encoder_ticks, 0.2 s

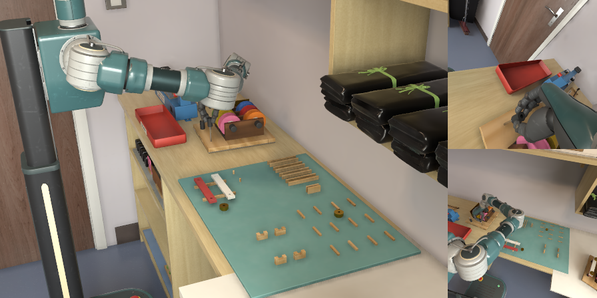R joints 74 11 -89 75 110 -67 -65, 464 148 106, -4 -1 -100, -53 85 1, 10, tips 15 33 124, 23 58 125, 6 58 125, -10 43 56, -22 42 51. Torso joints 710. Base. Camera -57 -1569 833, 28 86 -43, 94 -33 -4
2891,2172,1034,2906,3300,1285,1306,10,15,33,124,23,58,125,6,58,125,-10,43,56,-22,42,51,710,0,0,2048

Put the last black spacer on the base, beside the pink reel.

2886,2171,1033,2902,3297,1287,1302,0,16,40,122,23,54,124,6,54,123,-10,43,56,-21,41,51,710,0,0,2048
